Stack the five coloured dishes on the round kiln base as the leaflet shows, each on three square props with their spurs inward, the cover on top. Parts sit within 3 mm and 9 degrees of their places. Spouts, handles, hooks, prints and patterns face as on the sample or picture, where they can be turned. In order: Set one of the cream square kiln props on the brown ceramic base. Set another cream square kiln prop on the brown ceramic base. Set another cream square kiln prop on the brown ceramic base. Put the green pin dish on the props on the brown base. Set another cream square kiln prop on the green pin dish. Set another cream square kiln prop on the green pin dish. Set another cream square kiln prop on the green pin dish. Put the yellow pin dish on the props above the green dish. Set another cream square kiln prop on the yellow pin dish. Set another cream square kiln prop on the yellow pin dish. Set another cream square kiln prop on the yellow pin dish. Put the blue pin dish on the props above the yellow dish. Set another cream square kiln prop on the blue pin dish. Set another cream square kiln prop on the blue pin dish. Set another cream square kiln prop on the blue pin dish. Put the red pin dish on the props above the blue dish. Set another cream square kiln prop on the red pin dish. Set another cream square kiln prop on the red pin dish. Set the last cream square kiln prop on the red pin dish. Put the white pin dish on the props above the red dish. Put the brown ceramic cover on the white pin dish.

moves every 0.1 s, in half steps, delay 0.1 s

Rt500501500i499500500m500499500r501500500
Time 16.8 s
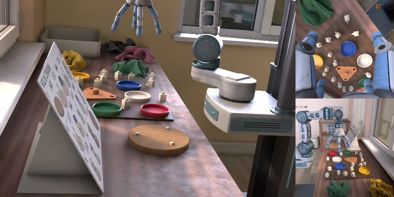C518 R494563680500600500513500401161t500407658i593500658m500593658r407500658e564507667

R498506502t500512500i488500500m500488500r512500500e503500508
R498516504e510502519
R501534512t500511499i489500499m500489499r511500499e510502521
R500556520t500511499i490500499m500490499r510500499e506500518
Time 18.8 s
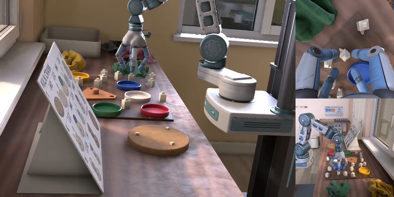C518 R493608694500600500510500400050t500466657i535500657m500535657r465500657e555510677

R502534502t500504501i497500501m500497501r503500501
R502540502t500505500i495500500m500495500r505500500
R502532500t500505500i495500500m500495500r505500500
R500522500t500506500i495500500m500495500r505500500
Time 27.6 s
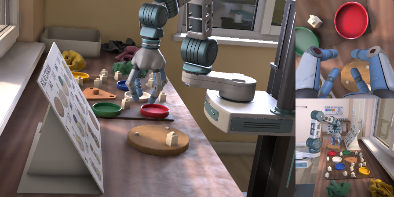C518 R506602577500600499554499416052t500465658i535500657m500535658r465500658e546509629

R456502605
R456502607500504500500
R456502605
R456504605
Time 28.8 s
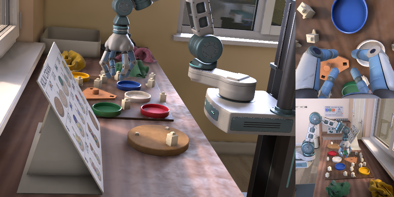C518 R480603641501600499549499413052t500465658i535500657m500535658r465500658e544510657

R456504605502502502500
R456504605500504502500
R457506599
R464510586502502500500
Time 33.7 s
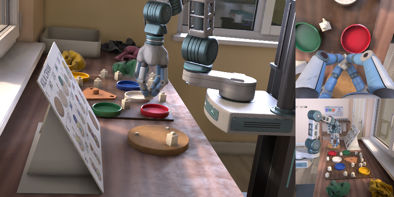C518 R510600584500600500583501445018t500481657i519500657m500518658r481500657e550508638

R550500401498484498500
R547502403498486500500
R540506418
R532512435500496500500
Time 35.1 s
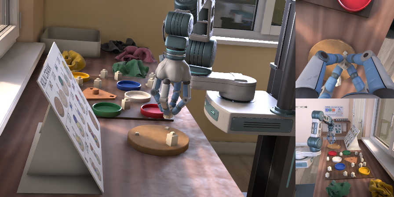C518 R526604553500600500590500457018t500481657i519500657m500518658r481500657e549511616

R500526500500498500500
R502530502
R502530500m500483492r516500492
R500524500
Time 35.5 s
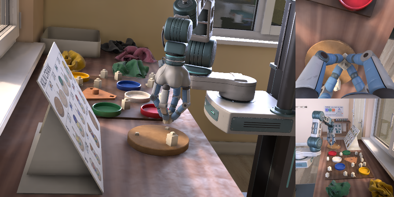C518 R526608553500600500590500457018t500481657i519500657m500518658r481500657e548512614

R500518500
R500512500
R500510502
R500508500
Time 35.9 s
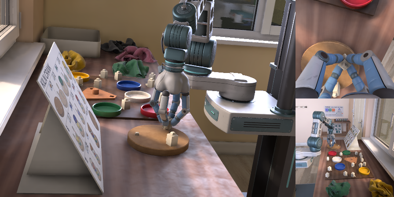C518 R526613553500600500590500457018t500481657i519500657m500519658r481500657e547512612

R500504500
hold
hold
Rt500505498i493500497m500491496r508500496
R500496500t500499500i501500500m500501500r500500501
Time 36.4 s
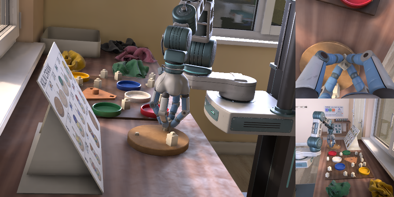C518 R526614553500600500590500457018t500481657i519500657m500519658r481500657e547513612

R500488500t500498500i502500500m500502500r498500500
R498478500t500496500i504500500m500504500r496500500
R497460506t500490500i510500500m500511499r490500499
R490448517t500485499i514500500m500515499r485500499
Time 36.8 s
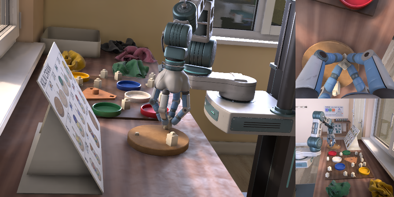C518 R526611553500600500590500457025t500478658i522500657m500522658r478500658e547512613

R472450545t500489500i511500500r488500500
R455464571m500506500
R446480588m500502500r498500500
R443492594
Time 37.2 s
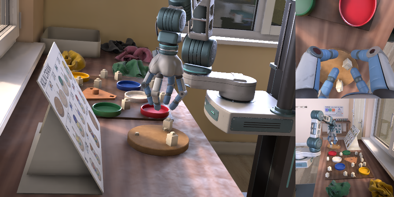C518 R521602562500600500590500457051t500465657i534500657m500535657r465500657e548510622

R441500596
R441504596500498500500
R441504594
R441502594
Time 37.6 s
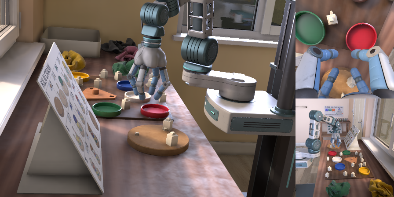C518 R507602584500600499591500458051t500465658i535500657m500535658r465500657e549508635

R441502594
R443504594e492506539
R441504594e488508537
R441502594
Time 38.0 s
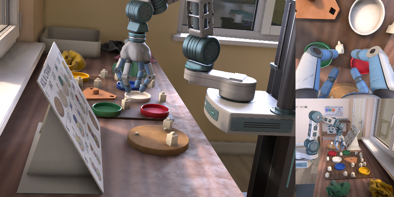C518 R496602601500600500591499458051t500465658i535500657m500535658r465500657e548509643

R441502594
R443504594502498500500
R441504594
R441504594
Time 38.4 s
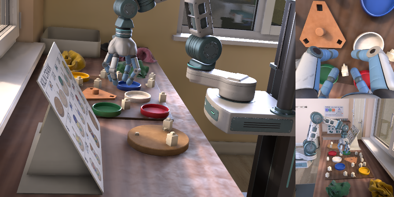C518 R482603624501600500591499459051t500465658i535500657m500535658r465500657e544510650

R441502594500500502500
R441502594
R441504594
R445506592
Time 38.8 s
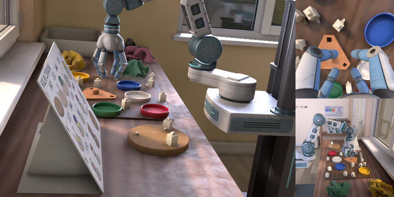C518 R470604644501600500591499460051t500465658i535500657m500535658r465500657e537513655

R451510577
R462516562
R476518539
R488516521
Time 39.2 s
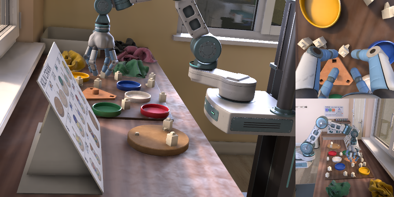C518 R461606658501600500591499460051t500465658i535500657m500535658r465500657e529518661

R495510507
hold
hold
hold
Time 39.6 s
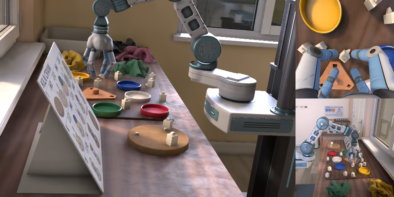C518 R459608661500600500591500459051t500465658i535500657m500535658r465500657e527519662

hold
R500510500500498500500t500505500i495500500m500495500r505500500
R500520500
R500532500t500506500m500495500
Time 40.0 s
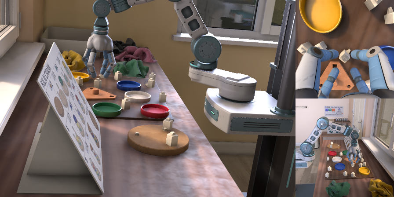C518 R459609660500600500592500460047t500467658i533500657m500533658r467500657e527519662

R500538498t500506500i495500500m500495500r505500500
R500534498t500505500i496500500m500495500r505500500
R500524500t500506500i495500500m500495500
Rt500506500i495500500m500495500r505500500
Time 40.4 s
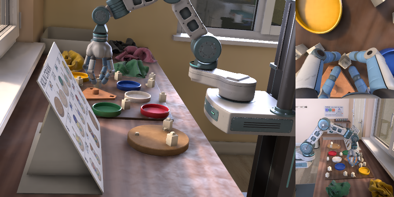C518 R459616660500600500592500460034t500474658i527500657m500527658r473500657e525521662

R500504500t500506500i495500500m500495500r505500500
R500500500t500506500i495500500m500495500r505500500
Rt500506500i495500500m500495500r505500500
Rt500503500i495500500m500495500r505500500
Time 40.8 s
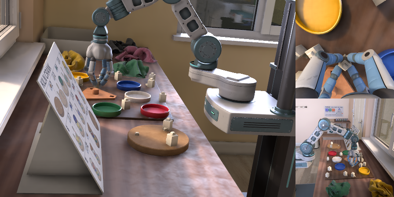C518 R459617660500600500592500460022t500481658i522500657m500522658r478500657e524521662

Rt500500499i495500500m500500499r505500500
Rt500504498i498500499m500495498r503500499
Rt500509496i492500496m500489495r508500496
R500492500t500512495i487500493m500484493r514500493
R500480500t500512494i485500492m500483491r515500491
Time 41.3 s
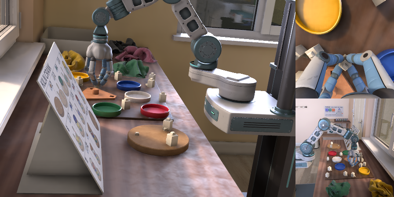C518 R459617660500600500592500460019t500483658i519500657m500521658r480500658e524521662

R500460498m500483492r515500492
R501446492t500511495
R511440469500502500500
R520442442500506500500
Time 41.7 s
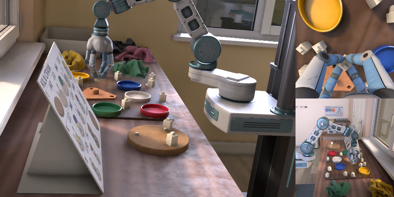C518 R459608659500600500592500460018t500484658i518500657m500521658r481500657e527519661

R530458417500514500500
R535478402500524498500
R536492396500528498500
R536498396500530500500
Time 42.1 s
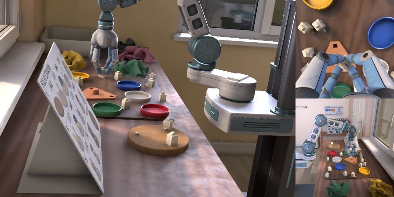C518 R466601641500600500586500449018t500484658i518500657m500521658r481500657e533514655

R536498398500530500500
R536498396500530498500e511496465
R536498396500530498500
R536500398500530500500
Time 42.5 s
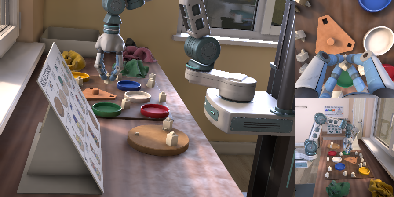C518 R474601619500600500573500431018t500484658i518500657m500521658r481500657e537512646

R536500396498530500500
R538500396498530500500
R536498398498530500500
R536498396500530498500
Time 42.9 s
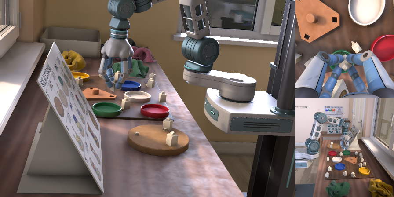C518 R481601598499600500556500417018t500484658i518500657m500521658r481500657e538512637

R536498396500530498500
R536498396500530500500
R536498398500530500500
R536500398498530500500
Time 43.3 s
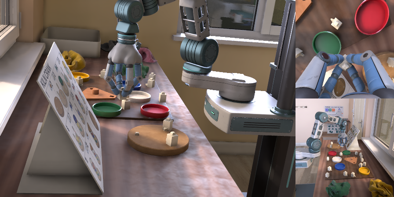C518 R489600576500600501537501407018t500484658i518500657m500521658r481500657e538512625

R536500398498530500500
R536498398498528500500
R536500400500526500500
R535504406500522500500
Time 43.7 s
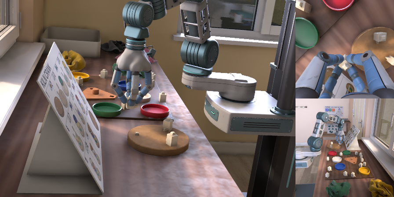C518 R496600557500600500519500402018t500484658i518500657m500521658r481500657e538514612

R528508421500514500500
R520512438498506500500
R512514461498502500500
R506514481
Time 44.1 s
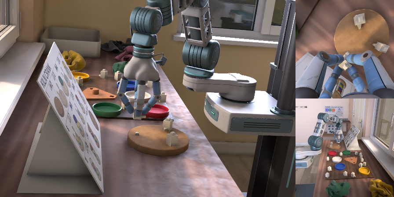C518 R502602540500600501507501400018t500484658i518500657m500521658r481500657e538517599

R501508494
hold
hold
hold
R500504502
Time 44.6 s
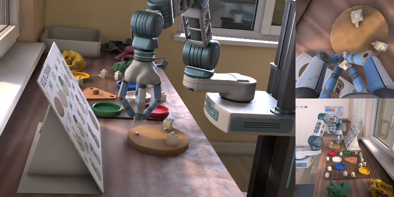C518 R503604537500600500507500400018t500484658i518500657m500521658r481500657e538518597

R500512502
R500522502
R500530502
R500532502
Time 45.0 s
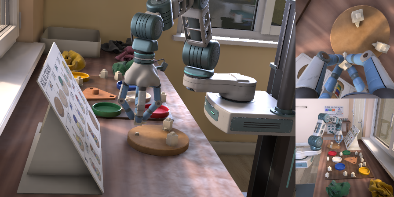C518 R503606537500600500507500400018t500484658i518500657m500521658r481500657e538519597

R500528502
R500520502
R500514500
R500512500
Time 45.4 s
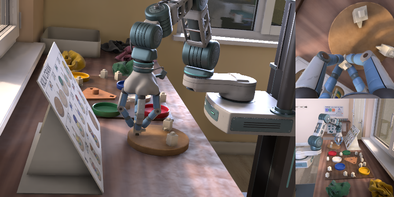C518 R503612538500600500507500400018t500484658i518500657m500521658r481500657e537520595

R500512500
hold
hold
R500500500
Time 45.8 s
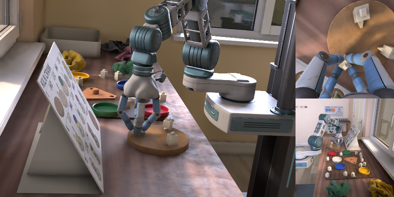C518 R503614538500600500507500400018t500484658i518500657m500521658r481500657e536520595

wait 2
R500498500t500505498i493500497m500492497r507500497
R500496500t500501500i501500500m500501500r501500500
R500488500t500498500i502500500m500502500r498500500
R500478502t500496500i504500500m500504500r496500500
R497458508t500488499i510500499m500509499r490500499
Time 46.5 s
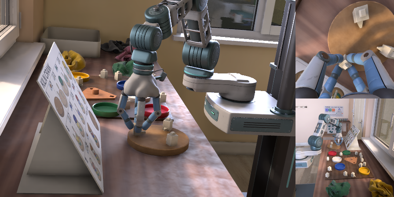C518 R503613538500600500507500400022t500482658i520500657m500523658r479500658e537520595

R488444521500498500500t500482499i515500500m500515499r484500500
R473452551500494500500t500486499i512500500m500510499r489500500
R458468581500490500500t500493500m500505500
R449486597500486500500e487492570
